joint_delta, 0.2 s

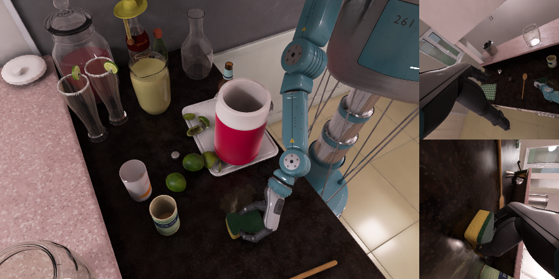R joints 44 4 -48 32 -24 -34 15, 628 -239 22, 32 -65 -69, 87 50 -7, 40, tips 15 16 125, 21 71 126, 4 69 126. L joints 137 2 -76 62 -89 107 -119, 409 -10 703, 0 0 -100, -100 0 0, 96, tips 15 12 123, 21 -106 124, 4 -106 125. Torso joints 536. Camera 924 -229 808, -54 -22 -81, -40 91 2

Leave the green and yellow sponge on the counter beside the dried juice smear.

R502499501495501497498485t500507499i500496499m499496499 L500499500498500500499500
